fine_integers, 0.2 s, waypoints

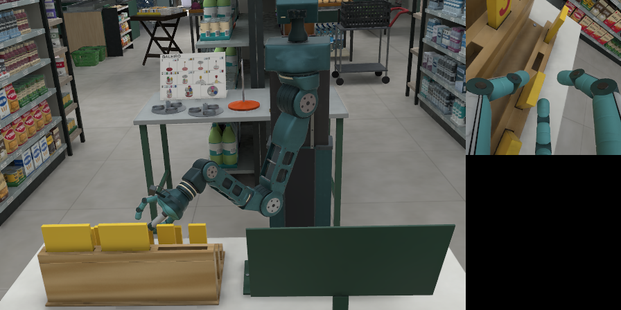R 382 -438 970, 8 -79 -60, -99 -11 1, 42, tips 0 -30 153, 26 15 153, -25 15 153. Base. Camera 1604 69 1696, -91 -17 -37, -16 99 -5
38186,-43786,96995,17732,-15846,8761,4239,0,-2982,15271,2566,1482,15283,-2514,1451,15259,0,0,0

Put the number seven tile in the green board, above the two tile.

38293,-43793,95686,17719,-15904,8848,2016,0,-1682,15271,1466,882,15282,-1414,851,15259,-4,0,-2
